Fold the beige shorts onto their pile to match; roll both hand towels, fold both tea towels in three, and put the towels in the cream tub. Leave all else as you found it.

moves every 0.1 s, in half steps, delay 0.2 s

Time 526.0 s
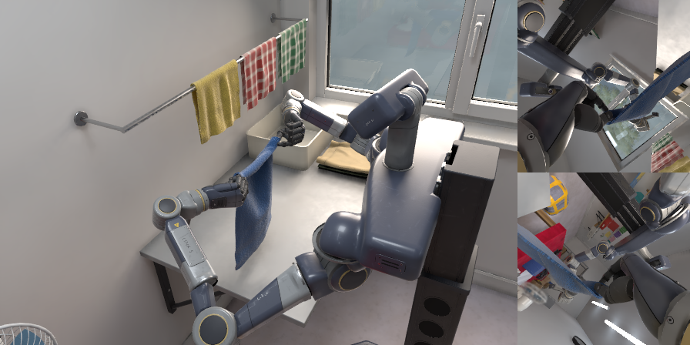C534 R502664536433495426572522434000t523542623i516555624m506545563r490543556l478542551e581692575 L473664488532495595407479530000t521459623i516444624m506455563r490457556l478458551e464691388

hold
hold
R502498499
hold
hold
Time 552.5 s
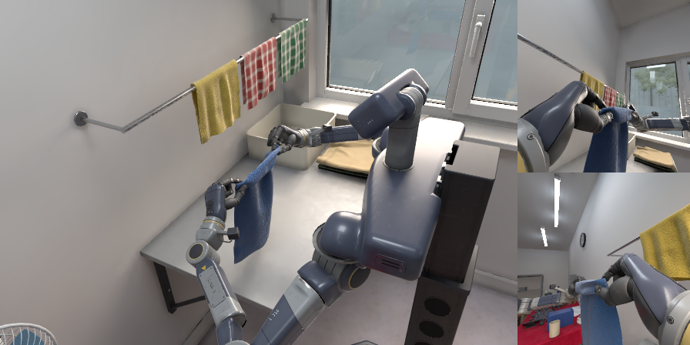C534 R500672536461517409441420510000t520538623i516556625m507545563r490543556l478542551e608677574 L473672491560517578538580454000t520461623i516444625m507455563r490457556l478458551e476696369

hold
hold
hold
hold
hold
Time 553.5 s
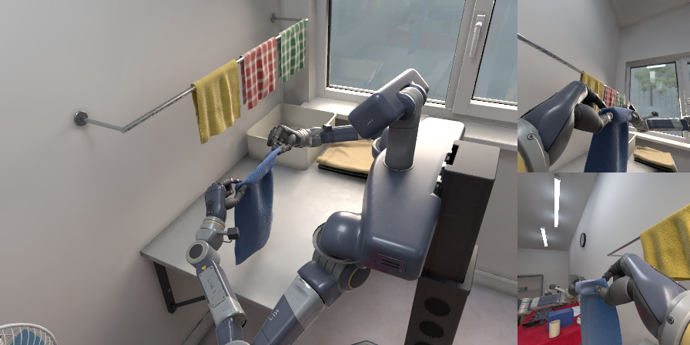C534 R500672536461517409441420510000t520538623i516556625m507545563r490543556l478542551e608677574 L473672491560517578538580454000t520461623i516444625m507455563r490457556l478458551e476696369

hold
hold
hold
hold
hold
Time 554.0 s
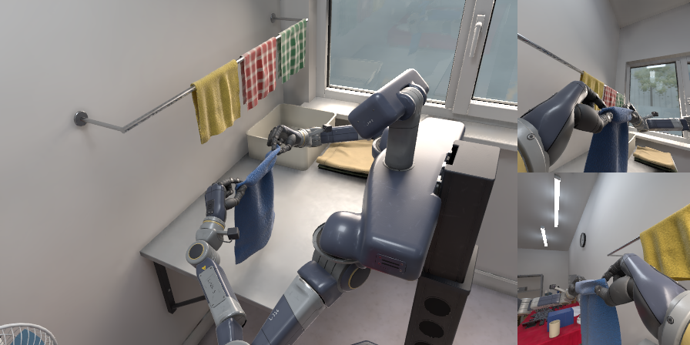C534 R500672536461517409441420510000t520538623i516556625m507545563r490543556l478542551e608677574 L473672491560517578538580454000t520461623i516444625m507455563r490457556l478458551e476696369

hold
hold
hold
hold
hold
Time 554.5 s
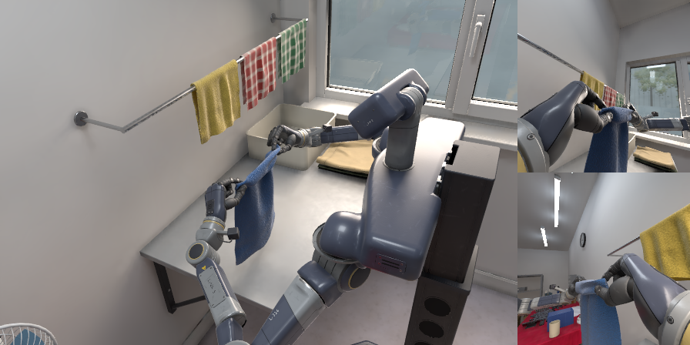C534 R500672536461517409441420510000t520538623i516556625m507545563r490543556l478542551e608677574 L473672491560517578538580454000t520461623i516444625m507455563r490457556l478458551e476696369

hold
hold
R501502502510502517500 L501502497509500516500
R503504501519502533500 L501504497519500533500
R503504501521500536500t500532484 L501506497521500536500
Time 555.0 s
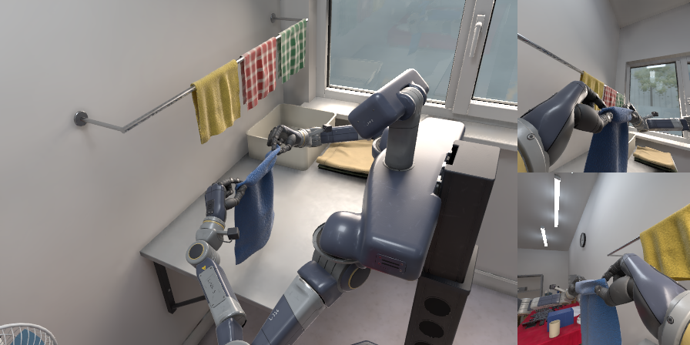C534 R500672536461518410443418509000t520538623i516556625m507545563r490543556l478542551e608677574 L473672491559517578536581455000t520461623i516444625m507455563r490457556l478458551e476696369

R503504501521500536500e474524503 L501504497521500536500
R502504499522500538500 L501504497524500537500
R503506498522500538500 L502504496524500537500t499469484
R503506498522500538500 L502504496522500538500i507534481
R503504498522500538500 L502506496522500538500
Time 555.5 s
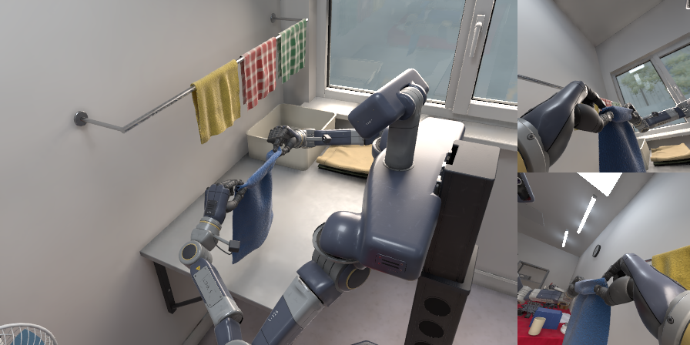C534 R500673536454520414475404491000t522538623i516556625m507545563r490543556l478542551e603685575 L473673491553520583504596473000t522460623i516444625m507455563r490457556l478458551e476703374

R502504499523500535500 L502506496521500536500
R503506501523500535500 L501504497521500536500t498469484
R503506498522500538500 L502504496522500538500
R503504498522500538500 L502506496524500537500
R502504499522500538500 L503506498524502537500
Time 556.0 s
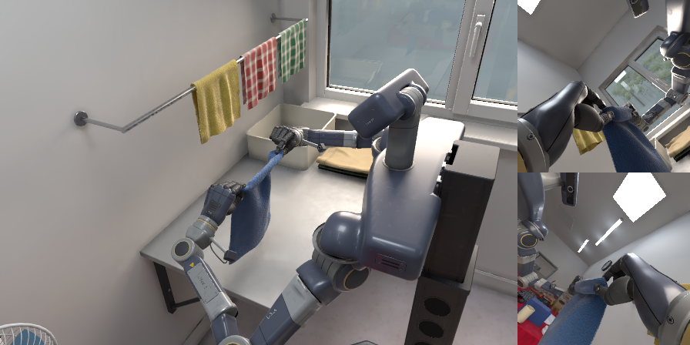C534 R501675536447521418509405470000t523539623i516556625m507545563r490543556l478542551e597690575 L473675490545521587470595493000t523460623i516444625m507455563r490457556l478458551e475706380

R502506499522500538500e474502503 L502506499521500536500
R503506498521500536500i507466481 L502504496521500536500
R503504498521500536500t496530484 L504504495522502538500
R503504498524500537500 L502506496522500538500
R503506498524500537500 L502504496521500536500
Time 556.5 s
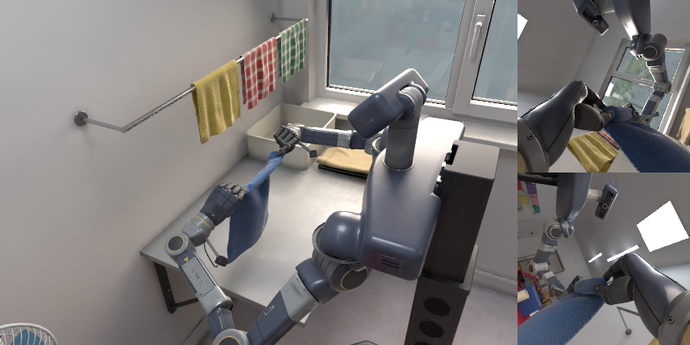C534 R501676536440516422541422452000t525540623i516556625m507545563r490543556l478542551e592693575 L474676490538516591438578512000t524459623i516444625m507455563r490457556l478458551e472707385

R503506498521500536500 L502504496521500536500
R503504498521500536500 L502506496521500536500i507535480
R505504497523500535500t495530484 L505506497521502536500
R505506497523500535500 L504504495522502538500
R503506498524500537500 L502504496522500538500t495470484
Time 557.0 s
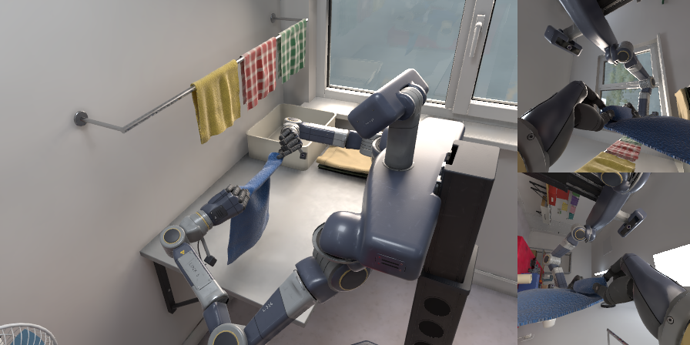C534 R501678536435510425563453439000t526540623i516555625m507545563r490543556l478542551e588694575 L474678490533510594416547525000t526458623i516444625m507455563r490457556l478458551e470706389

R503506498524498537500e490492503 L502506496521500536500
R503504498523498535500 L502506496521500536500
R503504498521500536500 L502504496521500536500
R503504498521500536500 L505506497521500536500
R503506498523500535500 L503506498521500536500
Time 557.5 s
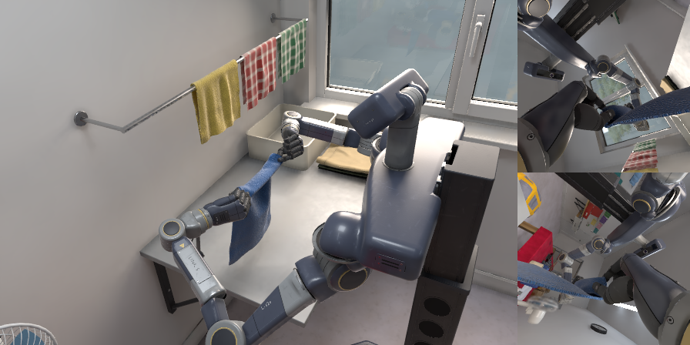C534 R501679536433502426574492433000t527541622i516555625m507545563r490543556l478542551e586694575 L474679490531501595405508531000t526458623i516444625m507455563r490457556l478458551e469705390

R503506498523500535500 L502504496521500536500
R503506498521500536500 L502504496521500536500
R503504498521500536500 L502506496521500536500
R503504498523500535500 L502506496521500536500
R503504498523502535500i507467481 L502506496521500536500
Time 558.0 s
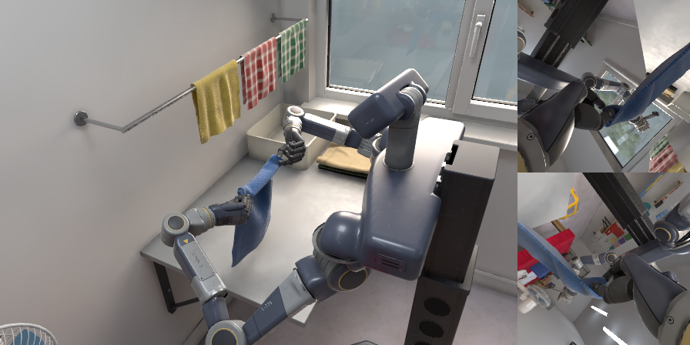C534 R502681535434493425570531435000t529542622i516555625m507545563r490543556l478542551e587695574 L475681490532493594409469529000t527457622i516445625m507455563r490457556l478458551e469705390

R502506499523502535500 L501506497521500536500
R502506499524500537500e508504498 L501504497522500538500
R502504499522500538500 L501504497522500538500
R503504498521500536500 L501506497521500536500
R503506498523500535500t491527486 L503506498521500536500
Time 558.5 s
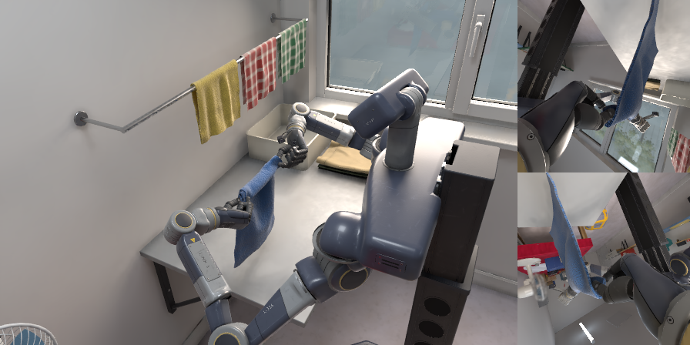C534 R502682535437486423551567446000t530543621i516554625m507545563r490543556l478542551e589697573 L475682489536485592427434518000t528456622i516445625m507455563r490457556l478458551e470706389

R503504501523500535500 L503504498521500536500
R502504499521500536500 L501504497521500536500
R502506499521500536500 L501504497521500536500
R502504499523502535500 L501504497521498536500
R503504498523502535500 L501506497521498536500
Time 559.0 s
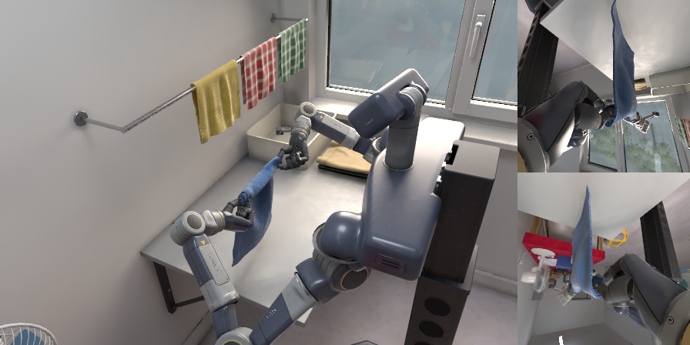C534 R502684535444481420523590462000t531544621i516554625m507545563r490543556l478542551e592702571 L475684489543481588455411502000t529456622i516445625m507455563r490457556l478458551e473709387

R503504498521500536500 L501506497521500536500
R502504499521500536500 L502504499521500536500
R502504499523500535500 L502504499522500538500
R502504499523500535500 L502504496522500538500
R502504499521500536500 L502504496521500536500
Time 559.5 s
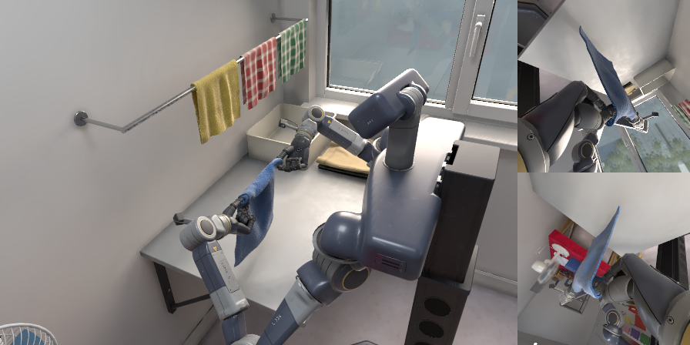C534 R503685535451479416489598482000t533546620i516553625m507545563r490543556l478542551e595709567 L476685489549479584489402482000t530455621i516445625m507455563r490457556l478458551e477714386

R502504499521500536500 L501504497521500536500
R502504499521500536500 L501504497521500536500
R502502499521502536500 L502504499521500536500
R502502499521502536500 L502502499523498535500
R503504498524500537500i507469482 L501504497523498535500
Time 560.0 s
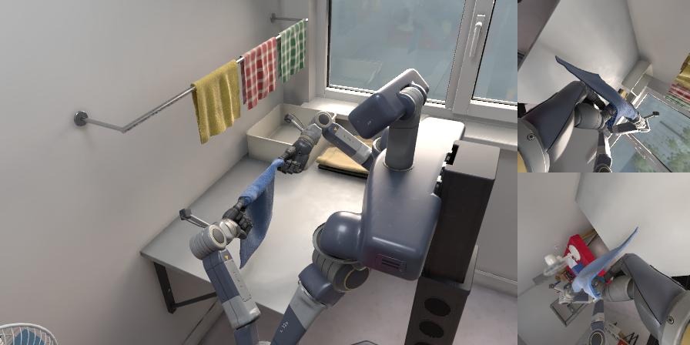C534 R503687535458481411456590502000t534547620i517553624m507545563r490543556l478542551e597717560 L476687489557481580523410462000t531454621i516446625m507455563r490457556l478458551e484720385

R504504500524500537500 L501504497521500536500
R502504499521500536500 L501502497522500538500
R502504499521500536500 L503502498522500538500
R502502499521500536500 L502504496521500536500
R502502499521500536500 L501504497521500536500
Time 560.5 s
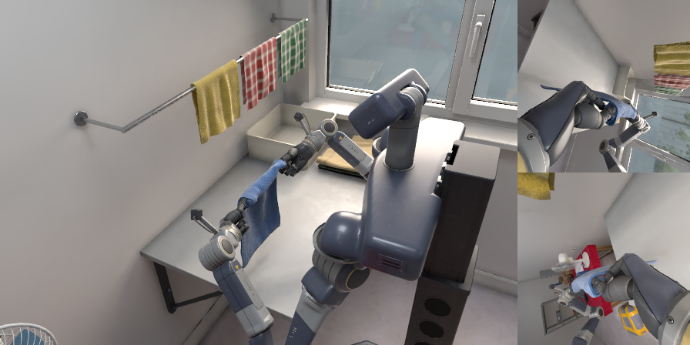C534 R503688535464486408427566518000t535548619i517551624m507545563r490543556l478542551e598726551 L476688489563486577552434446000t532453621i516446625m507455563r490457556l478458551e493728386

R503502498521500536500 L502504499521500536500
R503502498520502535500 L502502499522500534500
R502502499512502521500 L502500496514500520500i507532481
L501500497504498507500
hold
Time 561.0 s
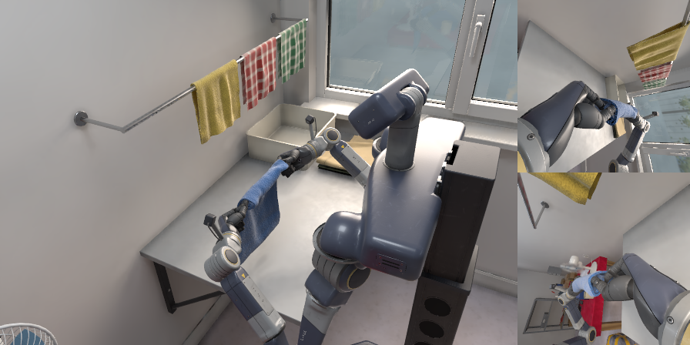C534 R504689534467493406410534529000t536549619i517551624m507545563r490543556l478542551e596733541 L477690489567493574568466435000t533452620i517447625m507455563r490457556l478458551e503735390

L501498497500500500500
hold
hold
L502500499
hold
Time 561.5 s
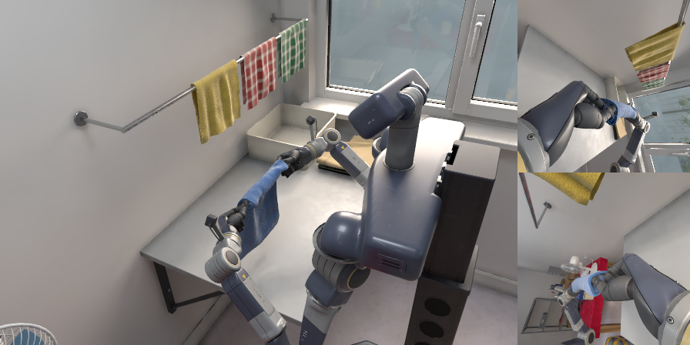C534 R503689534467493406410533529000t536549619i517551624m507545563r490543556l478542551e596734541 L476690489566493575569467436000t533452620i517447625m507455563r490457556l478458551e504736390

hold
hold
hold
hold
hold
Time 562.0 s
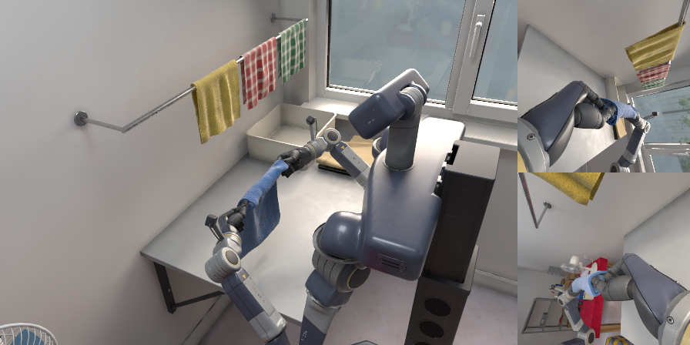C534 R504689534467493406410533529000t536549619i517551624m507545563r490543556l478542551e596734541 L477690489566493575569467436000t533452620i517447625m507455563r490457556l478458551e504736390

hold
hold
R528532484502500499500 L527532482498500501500
R552564470503500498500e517538414 L550564466497500502500
R554566469504500500500e507536404 L553566467498500504500
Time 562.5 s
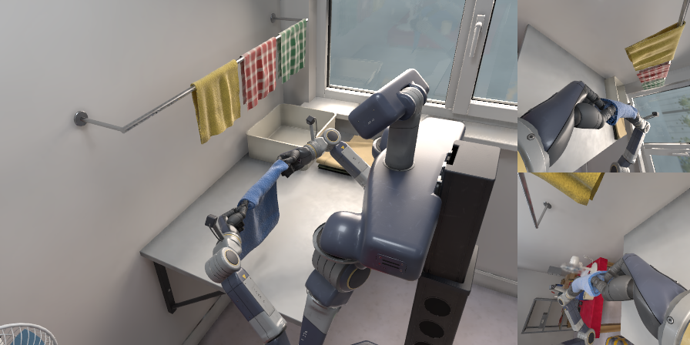C534 R504691534467493406410533529000t536549619i517551624m507545563r490543556l478542551e596734541 L477691488566494575569467436000t533452620i516447625m507455563r490457556l478458551e504736390

R542560476506498499500 L542560476498500504500
R526556485505498497500 L524556486495500503500
R512550493505500497500 L512548493495502503500
R500538500507500496500 L499540498493502504500
R490530506509498495500 L489532504490502506500
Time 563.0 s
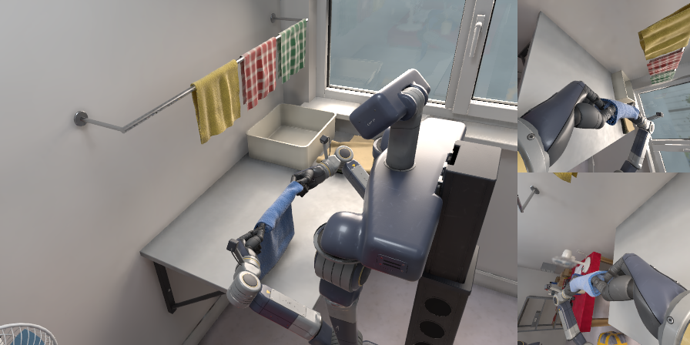C534 R515708528467497406411534530000t536549618i517551624m507545563r490543556l478542551e596742517 L488708482566497575570466437000t533452620i516447625m507455563r490457556l478458551e535744410

R475524512510498494500 L477526511490500506500
R465522520510500494500 L466522517491500505500e441494426
R462522522510500494500 L462522522491500505500e431488425
R460526523510502494500 L459526521490498506500
R460532523513502495500 L460532523489498509500
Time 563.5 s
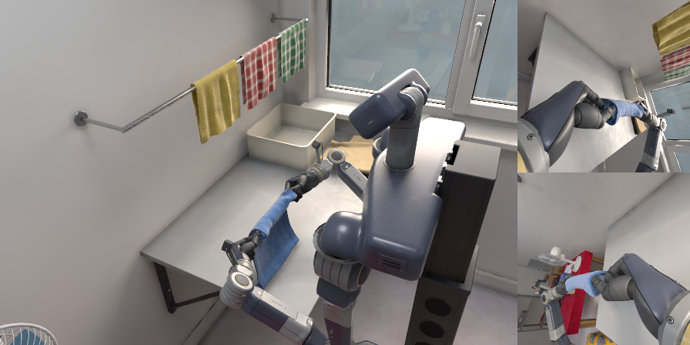C534 R509717532468506405412535532000t536550618i517551624m507545563r490543556l478542551e597741520 L482717486567506574571464439000t533452620i516447625m507455563r490457556l478458551e530744403

R460540523517500493500 L458540524486500512500
R457548525518500492500 L457548525485500513500
R455552526518502492500 L455552526486498512500
R458552524519502493500 L457552525486498512500
R462550522519500493500 L460550523485500513500
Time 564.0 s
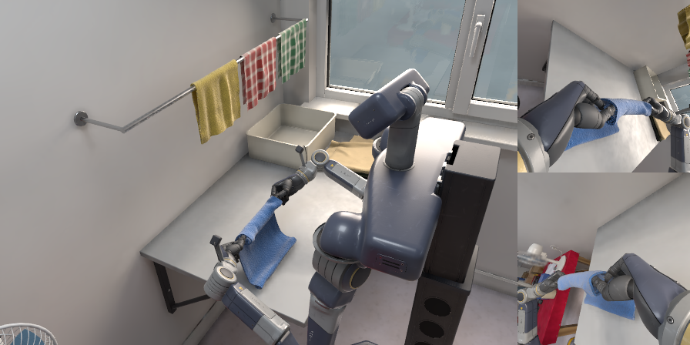C534 R496729539469522407414536537000t536550618i517551624m507545563r490543556l478542551e596737534 L470729493566522572574464443000t533452620i516447625m507455563r490457556l478458551e512739392

R464546521518500494500 L464546521485500513500
R467542519518500494500 L467542519486500512500
R470540515518498494500 L472540519488500511500
R471538514518498494500 L473538518488502511500
R473536513518500494500i507469481 L474538515486502512500
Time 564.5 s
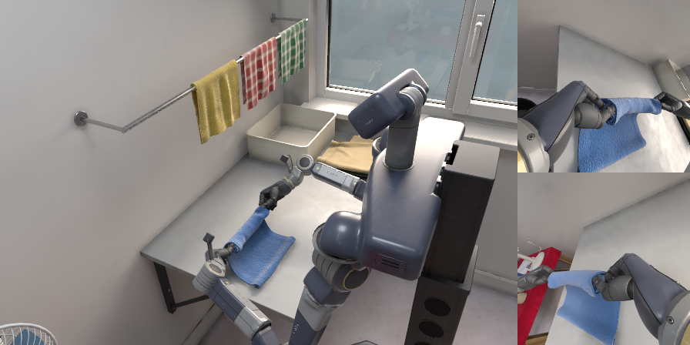C534 R486743545472539412416534542000t536550618i517552624m507545563r490543556l478542551e591733543 L459743499563539567578466447000t533452620i516447625m507455563r490457556l478458551e499734393

R474534515518500494500 L474536515486500512500
R478532513516498495500 L479532515486500512500t488477488
R480530509516500495500 L482528513488502511500
R489518504510500497500 L490516506493502508500
hold
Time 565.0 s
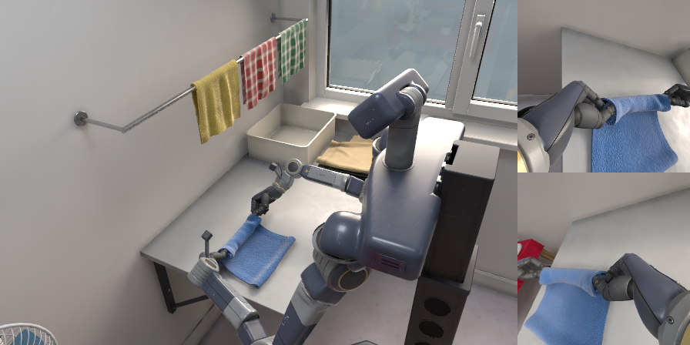C534 R478753549476554419417531545000t536551618i517552624m507545563r490543556l478542551e585730549 L451754503559554560580468450000t533451620i516446625m507455563r490457556l478458551e490730396

Li507533480
L502498499500498500500
hold
R502498499502500499500
hold
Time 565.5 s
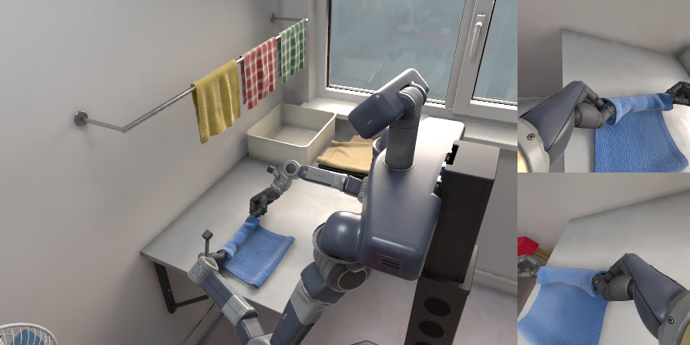C534 R477755550477556420417531546000t536551618i517552624m507545563r490543556l478542551e584729550 L450755504558557559581469451000t533451620i516446625m507455563r490457556l478458551e488729397

hold
R505502497 L507502496
R509504495t488519491i507470482 L510504494t491478488i507533481
R506502494t487511496i505478488m500500502r500499502l500499501 Lt489487493i505524487m500500502r500501502l500501501
R502500496t484495503i501496497m500499507r500499504l501498505 L502500496t486503501i501507496m500501507r500501504l501502505
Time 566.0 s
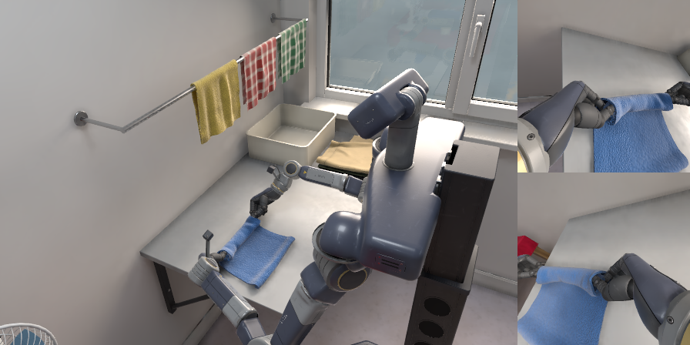C534 R478756550477556421417531546000t536551618i517552624m507545563r490543556l478542551e584729549 L451756504558557559581469451000t533451620i516446625m507455563r490457556l478458551e489729397

Rt483482507i499508501r501497507 Lt484516504i499494500r500502508l500501506
Rt482479507i499510501m499499508r500498508l501498506 Lt482518505i499492501m499501508r500501505l501502507
Rt478478506i498510501r500499505l500499504 Lt479517504i499492501
Rt480487501i499506500r500500502l500500503 Lt486510501r500500502
Rt491496500m500500502r500500501 Lt491506500i499496500m500500502l500500501
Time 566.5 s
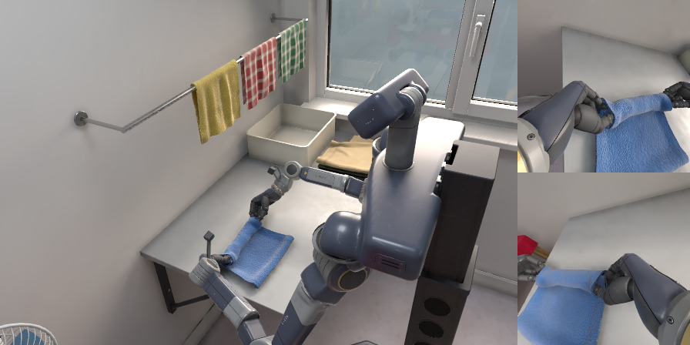C534 R478756549477557421417531546003t522534624i516561625m506543572r490540564l479539557e585729549 L451756503558557559581469451003t519466624i516440625m506457572r490459563l479461558e490730396

R503498501t501502500i500501500r500500501 Lr500500502
R505498504t506507500i500499500 L499498494t499502500i500498500
R508498509t505513497i501492498m500500499r500500499l500500499 L495498487t504498500i500501499r500501501
R511496515t503519494i502484495m500500497r500500497l501500497 L493496483t507489498i502509498m500500498r500501500l500500499
R512494516t503519493i503482494 L492494482t507480495i503517495m500500497r500500497l501500497
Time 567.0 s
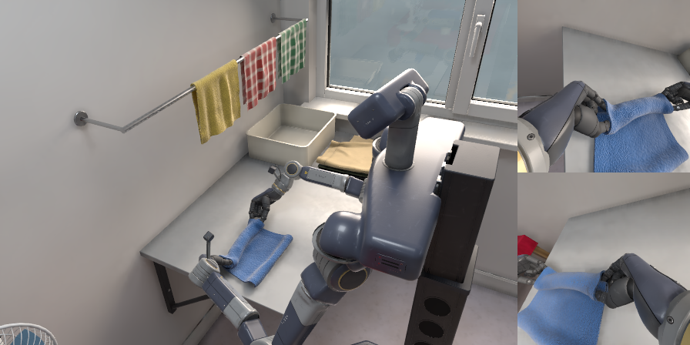C534 R479756550477557421417531546007t514531625i515563625m506543574r490540566l479539559e585729549 L451756502558557559581469451012t508473624i515436625m506457575r490459565l478461559e490730396

R513494518t502514495i502486495m500500497r500500497l501501497 L491494480t506473490i504524490m500500497
R513492518t502510497i502489496m500500497r500500497l501500498 L488492479t504478491i503519491m500500497r500500497l501499497
R514490520t502507498i501491497m500500497l500500498 L487490478t500510503i497490503m500500502r500500502l500500502
R516488523t502505499i501494498m500500497r500500497l500500498 L487488473m500500503r500500502l500500502
R518484527t502503500i501496499m500500497l500500498 L486484471
